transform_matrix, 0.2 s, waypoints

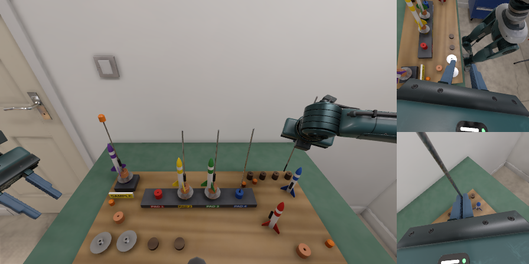R 523 -326 261, 61 -36 -71, -50 -86 0, 3. L 311 323 258, -18 -68 -71, -97 26 0, 34. Base. Head 0 35. Camera 117 -1 576, 82 -1 -57, -1 -100 0
right matrix: 0.611 -0.502 0.612 0.523 -0.354 -0.865 -0.357 -0.326 0.708 0.001 -0.706 0.261; gripper: 0.003
left matrix: -0.183 -0.966 -0.182 0.311 -0.686 0.258 -0.680 0.323 0.704 0.000 -0.710 0.258; gripper: 0.034
base: 0.000 0.000 0.000
head: -0.008 0.611

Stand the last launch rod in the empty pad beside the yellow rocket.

right matrix: 0.612 -0.504 0.609 0.496 -0.355 -0.864 -0.357 -0.283 0.706 0.002 -0.708 0.279; gripper: 0.000
left matrix: -0.183 -0.966 -0.181 0.311 -0.686 0.257 -0.681 0.323 0.704 0.000 -0.710 0.258
